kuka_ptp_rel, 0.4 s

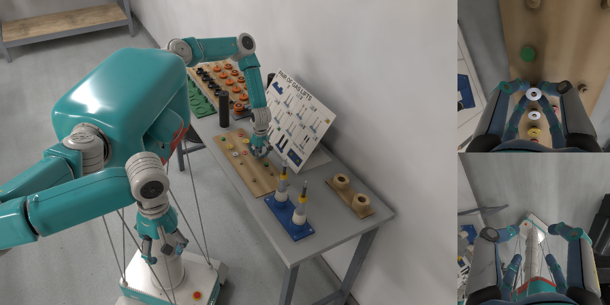R joints 86 106 -66 126 -65 95 46, 308 -401 437, 0 0 -100, -100 8 0, 62, tips 0 -38 123, 38 0 123, 0 38 123, -38 0 123. L joints 50 69 -95 104 -115 48 -34, 336 384 22, 0 0 -100, -2 -100 0, 22, tips 0 18 123, 18 0 123, 0 -18 123, -18 0 123. Torso joints 584. Base. Camera 592 -782 1120, -24 70 -67, 95 31 -1

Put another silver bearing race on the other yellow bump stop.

R: PTP_REL {A1 -0.02, A2 -0.06, A3 -0.02, A4 -0.06, A5 -0.03, A6 0.00, A7 -0.02}
R: GRIP(62.2)
L: PTP_REL {A1 6.72, A2 2.58, A3 3.24, A4 5.11, A5 6.66, A6 7.47, A7 -0.70}
L: GRIP(7.7)
